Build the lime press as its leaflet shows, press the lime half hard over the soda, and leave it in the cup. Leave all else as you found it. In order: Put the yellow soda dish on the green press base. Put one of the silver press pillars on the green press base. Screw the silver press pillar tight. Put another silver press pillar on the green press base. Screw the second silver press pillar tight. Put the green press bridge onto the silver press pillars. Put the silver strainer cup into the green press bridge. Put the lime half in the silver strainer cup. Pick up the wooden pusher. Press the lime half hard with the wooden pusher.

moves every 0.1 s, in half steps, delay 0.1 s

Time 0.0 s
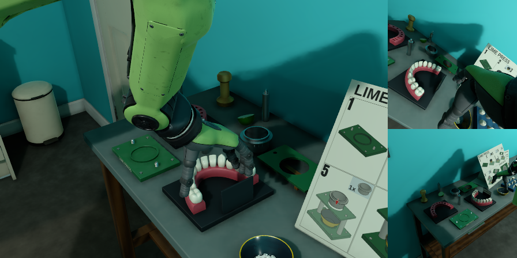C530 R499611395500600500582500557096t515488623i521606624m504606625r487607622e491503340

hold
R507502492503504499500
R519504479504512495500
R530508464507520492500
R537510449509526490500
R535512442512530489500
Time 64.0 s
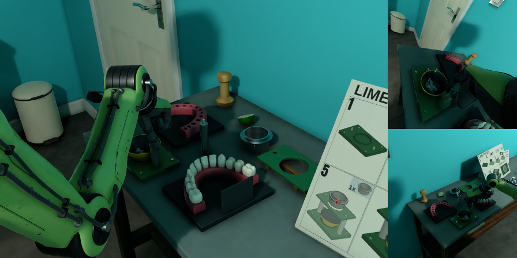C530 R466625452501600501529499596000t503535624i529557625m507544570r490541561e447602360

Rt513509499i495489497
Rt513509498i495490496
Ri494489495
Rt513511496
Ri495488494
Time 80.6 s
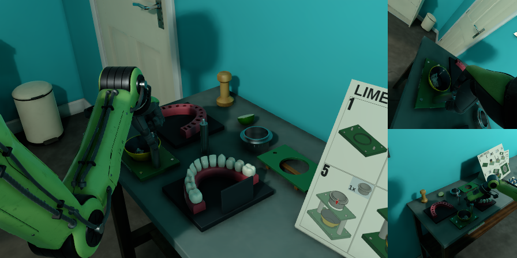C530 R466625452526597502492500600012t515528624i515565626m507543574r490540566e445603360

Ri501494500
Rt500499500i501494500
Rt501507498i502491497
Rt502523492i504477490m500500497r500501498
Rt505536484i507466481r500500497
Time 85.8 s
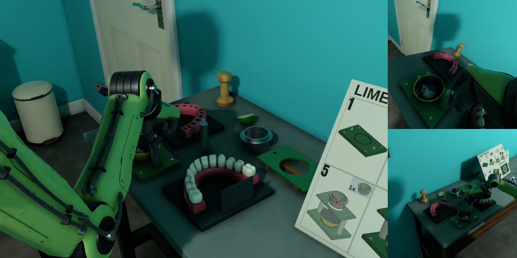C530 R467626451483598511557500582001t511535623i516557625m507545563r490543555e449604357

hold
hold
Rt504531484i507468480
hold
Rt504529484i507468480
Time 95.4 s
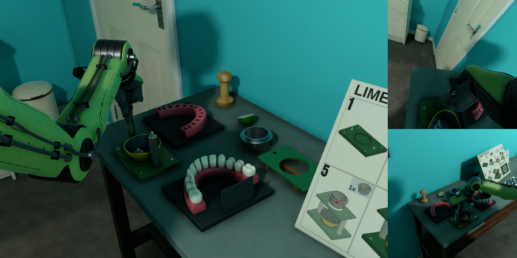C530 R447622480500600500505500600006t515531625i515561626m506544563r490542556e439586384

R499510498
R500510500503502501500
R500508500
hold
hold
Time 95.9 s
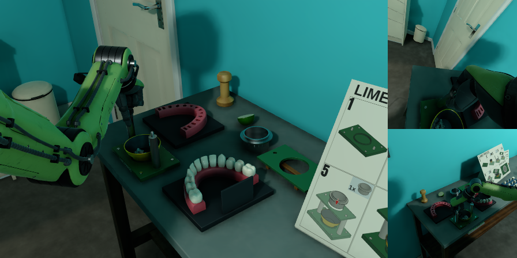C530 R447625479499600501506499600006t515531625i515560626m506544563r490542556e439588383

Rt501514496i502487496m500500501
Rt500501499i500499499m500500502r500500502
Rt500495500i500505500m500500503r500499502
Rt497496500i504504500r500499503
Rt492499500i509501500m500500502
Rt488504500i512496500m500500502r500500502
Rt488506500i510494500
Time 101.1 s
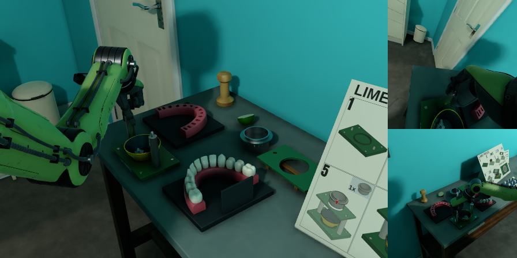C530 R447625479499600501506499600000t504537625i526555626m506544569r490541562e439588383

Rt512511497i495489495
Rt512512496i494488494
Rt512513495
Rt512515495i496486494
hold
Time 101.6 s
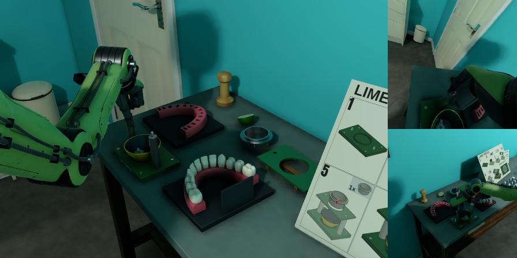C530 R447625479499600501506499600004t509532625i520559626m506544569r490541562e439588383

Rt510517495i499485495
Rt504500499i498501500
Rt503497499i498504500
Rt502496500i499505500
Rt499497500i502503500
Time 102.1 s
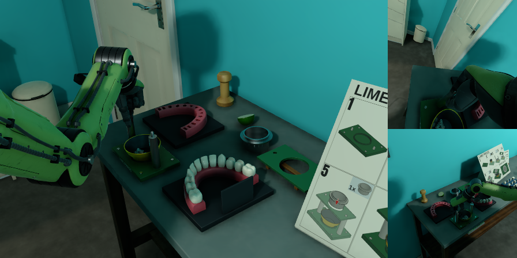C530 R447625479499600501506499600009t515530625i515562626m507544569r490541562e439588383

Rt492499500i507501500
Rt487503500i512497500
Rt487507500i512494500
Rt493508500i507492499
Rt502511499i499489498
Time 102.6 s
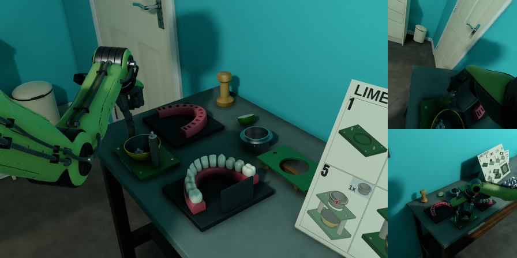C530 R447625479499600501506499600009t504530625i527562626m506544569r490541562e439588383

Rt510514498i494486496
Rt512514497i493486495
Rt513508499i494490496
Rt513508499
Rt513510497i495489495
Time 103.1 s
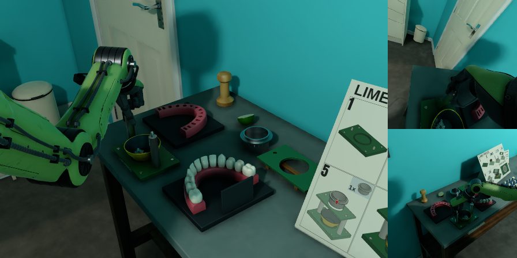C530 R447625479499600501506499600000t504536625i526555626m506544569r490541562e439588383

Ri495488495
Rt512513495i495488494
Rt512514495i495487494
hold
Rt510516495i498485495
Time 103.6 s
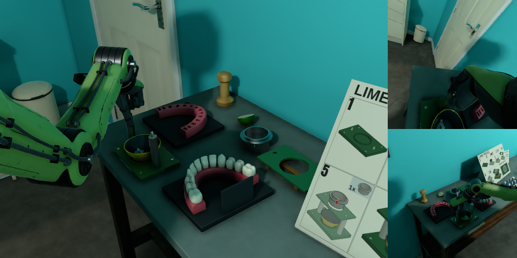C530 R447625480499600501506499600005t510532625i520559626m506544569r490541562e439588383

hold
Rt504499500i498502500
Rt502496500i498505500
hold
R500500500t495498500i504502500
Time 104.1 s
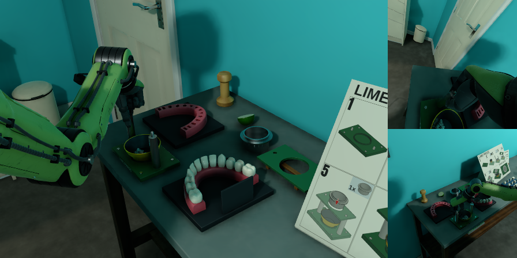C530 R447625479499600501506499600009t515529625i516562626m506544569r490541562e439588383

Rt489502500i510499500
Rt486505500i513495500
Rt490507499i510493499
Rt498509499i502491499
Rt507513499i495488497
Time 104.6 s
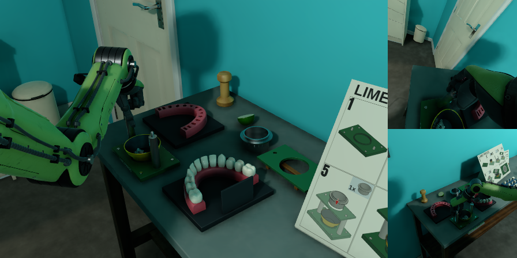C530 R447625479499600501506499600006t502531625i528560626m506544569r490541562e439588383

Rt512515498i493485495
Rt513508499i495489496
Ri495489496
Rt512508498
Rt512509497i494488495
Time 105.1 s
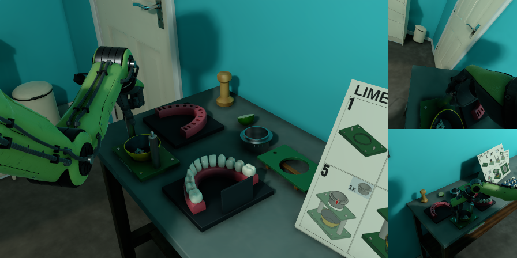C530 R447625480499600501506499600000t506537625i526556626m506544569r490541562e439588383

Rt512511496
Rt513513495i495487494
Ri496486494
hold
Rt509517495
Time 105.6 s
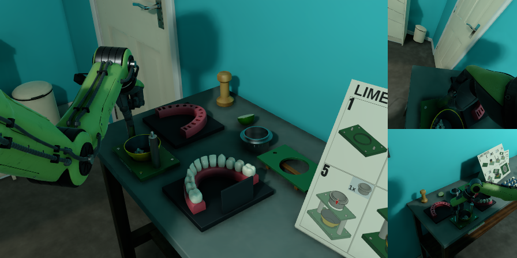C530 R447625480499600501506499600005t511532625i519560626m506544569r490541562e439588383

Rt504499500i498501500
Rt503496500i498504500
Rt502496500i498505500
Rt498497499i502503499
Rt491500500i508500500
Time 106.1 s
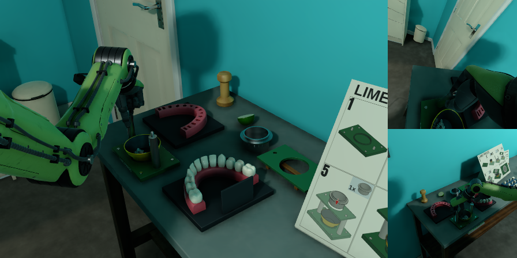C530 R447625479499600501506499600011t516528625i515563626m507544569r490541562e439588383

Rt487504500i513496500
Rt487507500i512494500
Rt494509499i505492499
Rt504512499i497489498
Rt511514498i493486496
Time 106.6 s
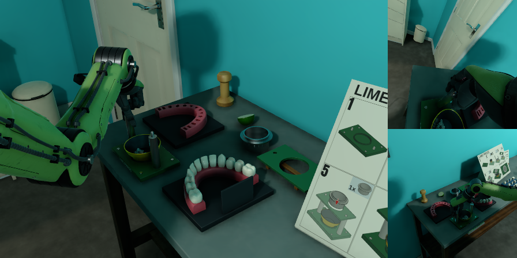C530 R447625479499600501506499600004t501533625i529559626m506544569r490541562e439588383

Rt514509499
hold
Ri495489496
Rt512510497i494489495
Rt512511496
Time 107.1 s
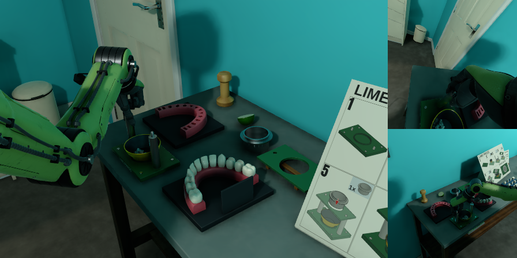C530 R447625479499600501506499600000t506535625i526556626m506544569r490541562e439588383

Rt513513495i495487494
Ri496486494
Rt511515495
Rt509517495i499485495
Rt504500500i499501500
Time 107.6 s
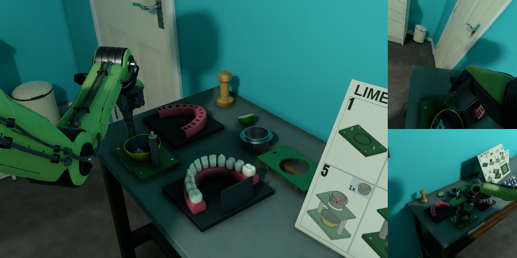C530 R447625480499600501506499600006t512531625i517560626m506544569r490541562e439588383

Rt503498500i499503500
Rt502496500i499505500
Rt500497500i501503500
Rt494499500i506501500
Rt488503500i511497500
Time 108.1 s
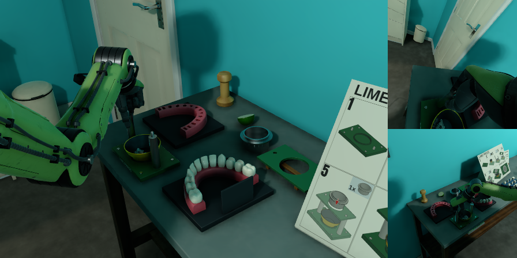C530 R447625479499600501506499600012t516528625i515564626m507544569r490541562e439588383

Rt486506500i512494500
R500500500t491507499i508493499
Rt501510499i501491498
Rt509513498i495487496
Rt512514498i493485496
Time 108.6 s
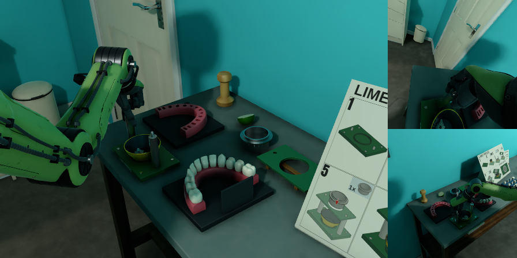C530 R447625479499600501506499600001t502535625i528557625m506544569r490541562e439588383

Rt513509499i494489497
hold
Rt513510498i495489495
Rt513511496i495489494
Rt512513496i494488494
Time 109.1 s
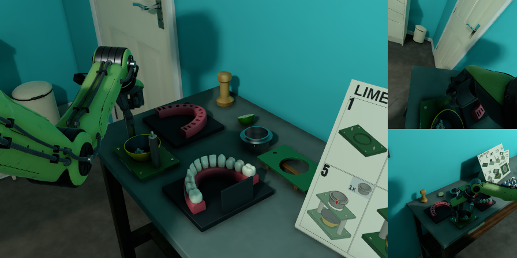C530 R447625480499600501506499600001t506534625i525556626m506544569r490541562e439588383

Rt512514495
Rt511515495i496486495
hold
Rt509517495
Rt503499500i499502500
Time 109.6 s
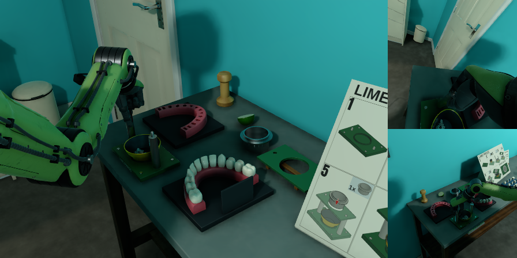C530 R447625479499600501506499600006t513531625i516560626m506544569r490541562e439588383

Rt502496500i499504500
Rt501496499i499505499
Rt497497499i504503499
Rt490501500i509500500
Rt486505500i513495500
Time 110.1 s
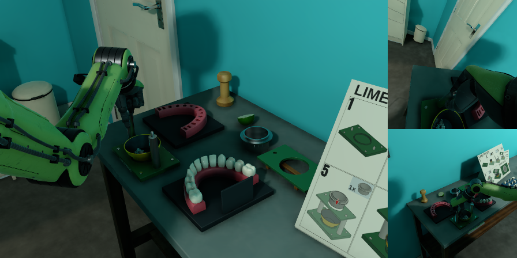C530 R447625479499600501506499600012t515527625i516565625m507544569r490541562e439588383

Rt488507500i511493500
Rt497509499i504492499
Rt506512499i496488498
Rt511514498i492485496
Rt513509499i494489496
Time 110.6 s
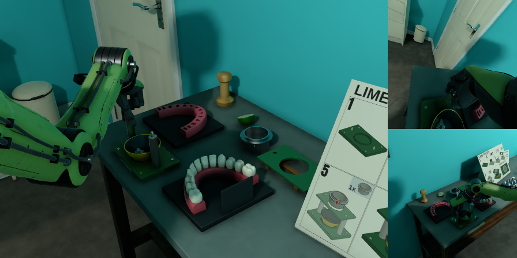C530 R447625479499600501506499600000t503536624i528556625m506544569r490541562e439588383

hold
Rt513510498i496489495
Rt512511497i495489495
Rt512512496i494488495
Rt512513495
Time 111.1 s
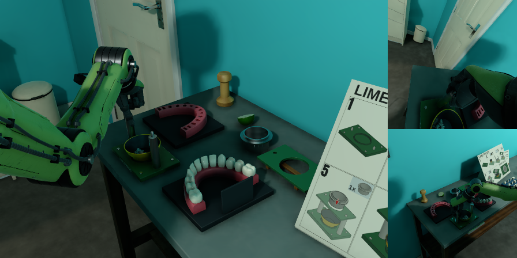C530 R447625479499600501506499600001t507534625i525557626m506544569r490541562e439588383

Ri496486494
Rt510516495
Rt509517495i498485495
Rt504500500i497501500
Rt503497500i498504500
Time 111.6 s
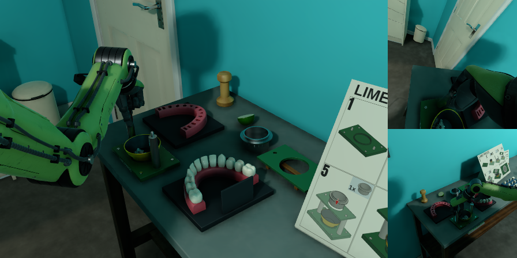C530 R447625479499600501506499600006t513531625i517560626m506544569r490541562e439588383

Rt502496500i499505500
Rt499497499i502503499
Rt492499500i507501500
Rt487503500i512497500
Rt487507500i512494500
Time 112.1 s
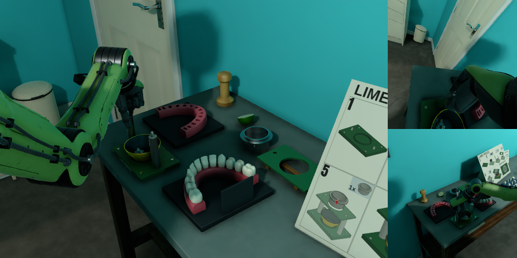C530 R447625479499600501506499600012t513527625i518565626m507544569r490541562e439588383

Rt493508499i507492499
Rt502511499i499490498
Rt510514498i494486496
Rt512514498i493486496
Rt512508499i494489497
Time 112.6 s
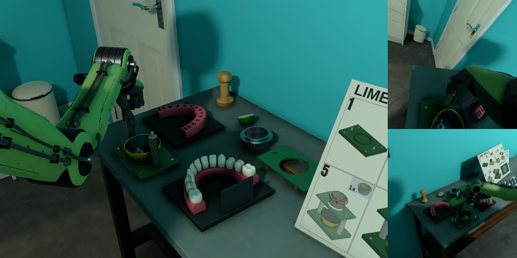C530 R447625479499600501506499600000t504537624i527555625m506544569r490541562e439588383

Rt511507499
Rt512508498i495489495
Rt512510496i495488494
Rt512511496i495488494
Rt512513495
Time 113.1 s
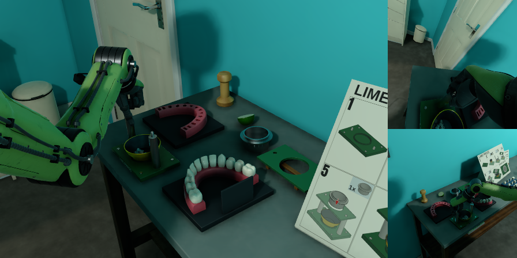C530 R447625480499600501506499600001t507535625i523557626m506544569r490541562e439587383

Rt511515495i497486495
hold
hold
Rt503498500i498502500
Rt502495500i498505500
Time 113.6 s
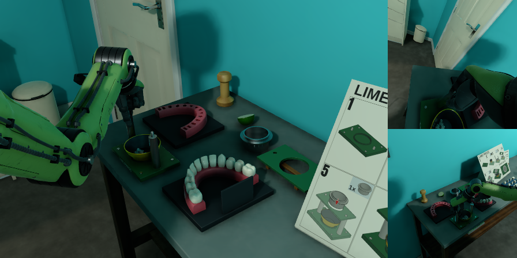C530 R447625479499600501506499600006t514532625i517561626m506544569r490541562e439588383

Rt501496499
Rt495498499i504502499
Rt489502500i510498500
Rt486505500i513495500
Rt490507500i510493500
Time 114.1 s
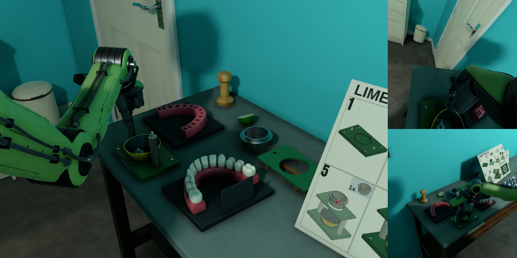C530 R447625479499600501506499600012t511528624i520564626m506544569r490541562e439588383

Rt498509500i502491499
R500500500t507513499i495488497
Rt512515498i493485495
Rt513509499i494489496
hold
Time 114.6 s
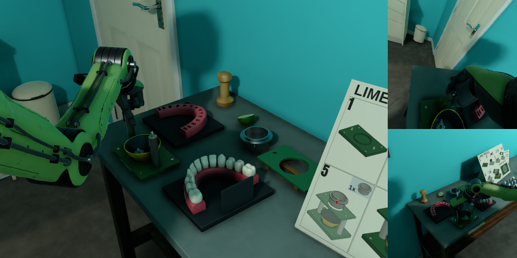C530 R447625479499600501506499600000t503537625i526556626m506544569r490541562e439588383

Rt513509498
Rt512511497i495488495
Rt513512496i495488494
Rt513513495i495487494
Rt512515495i496486494
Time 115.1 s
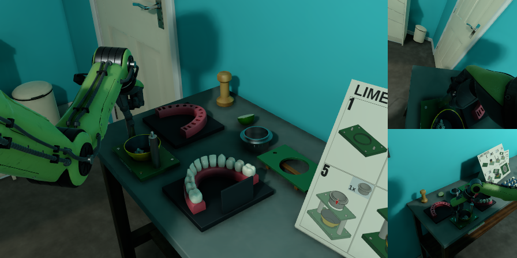C530 R447625479499600501506499600003t507533625i522558626m506544569r490541562e439588383

Rt511516495
hold
Rt503500499i499501500
Rt502496499i499504500
Rt501496499i499505500
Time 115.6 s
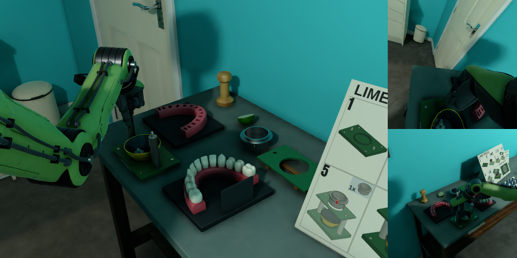C530 R447625479499600501506499600007t515531625i515561626m507544569r490541562e439588383

Rt497497500i502503500
Rt491500500i508500500
Rt486504500i512496500
Rt488507500i512494500
Rt495508500i506492499
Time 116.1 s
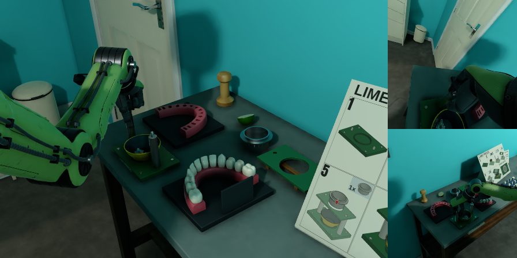C530 R447625479499600501506499600011t507528625i523564626m506544569r490541562e439588383

Rt504512499i498489497
Rt511514498i493485495
Rt513509499
Ri495490497
Rt513509498i495490496
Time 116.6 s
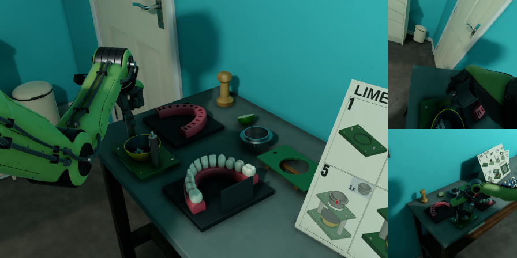C530 R447625479499600501506499600000t504537625i526555625m506544569r490541562e439588383

Ri494489495
Rt512512496
Rt512513495i495487494
Rt512515495i496487495
hold
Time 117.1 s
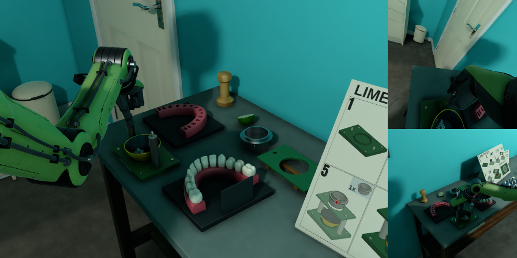C530 R447625479499600501506499600004t508533625i521559626m506544569r490541562e439588383

Rt510517495i499485495
Rt504500500i498501500
Rt502498500i498503500
Rt501496499i498505499
Rt499497499i500503499
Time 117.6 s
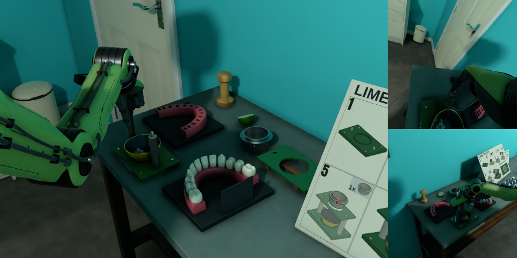C530 R447625479499600501506499600008t515530625i516562626m506544569r490541562e439588383

Rt494499500i506501500
Rt488502500i511498500
Rt487506500i513494500
Rt491508500i508493500
Rt500510500i500490499
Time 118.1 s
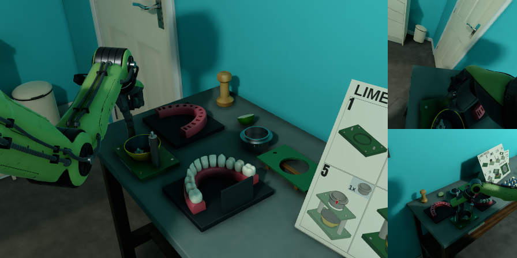C530 R447625479499600501506499600009t505529625i526562626m506544569r490541562e439588383

Rt509513499i494487497
Rt512514497i493485495
Rt513509498i495489496
hold
Rt513509498i495489495
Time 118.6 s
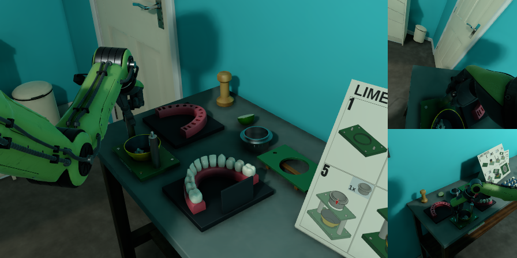C530 R447625479499600501506499600000t504537625i526556626m506544569r490541562e439588383

Rt513511497i494489495
Rt513512496i494488494
Ri495487494
Rt512515495
Ri498485495
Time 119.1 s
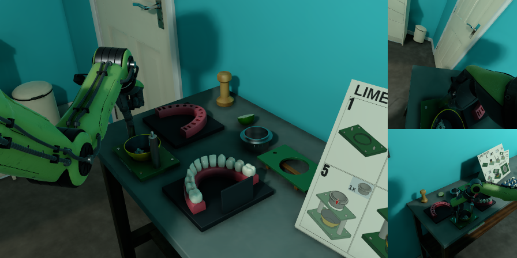C530 R447625480499600501506499600005t509532625i520559626m506544569r490541562e439588383

Rt509517494
Rt503499499i498502500
Rt502496500i499504500
Rt501496500i499505500
R500500500t497498500i504503500
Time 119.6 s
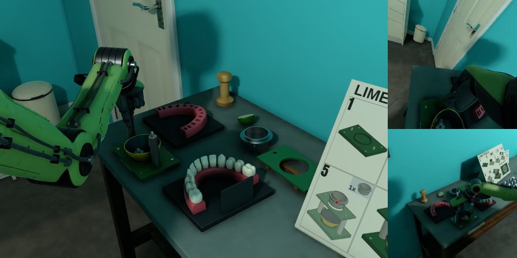C530 R447625479499600501506499600009t515529625i515562626m507544569r490541562e439588383

Rt490501500i509499500
Rt486505500i513495500
Rt488507500i511494500
Rt497509500i504492499
Rt506512499i496488497
